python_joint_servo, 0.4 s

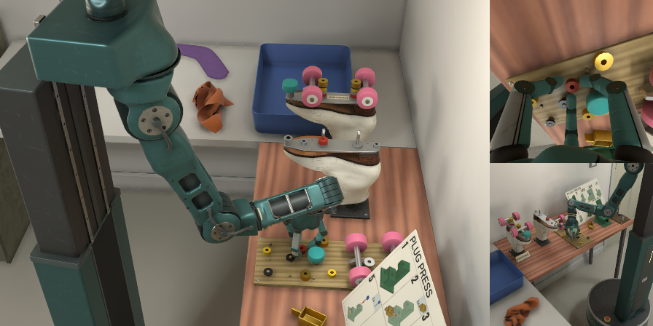R joints -33 13 80 39 -104 79, 340 250 32, 0 -1 -100, 77 -64 0, 32, tips 0 -24 152, 21 12 152, -21 12 152. Torso joints 751. Base. Camera 466 -884 1261, -18 75 -64, 98 22 -2
arm.servo_j([-0.580, 0.233, 1.404, 0.681, -1.818, 1.385])
arm.gripper.move(0.032)
arm.move_thumb(0.000, -0.024, 0.152)
arm.move_index(0.021, 0.012, 0.152)
arm.move_middle(-0.021, 0.012, 0.152)
torso.move(0.751)
base.move(0.000, 0.000, 0.000)

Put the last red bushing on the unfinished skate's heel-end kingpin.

arm.servo_j([-0.580, 0.233, 1.388, 0.678, -1.803, 1.377])
arm.gripper.move(0.027)
arm.move_thumb(0.000, -0.020, 0.152)
arm.move_index(0.017, 0.010, 0.152)
arm.move_middle(-0.017, 0.010, 0.152)
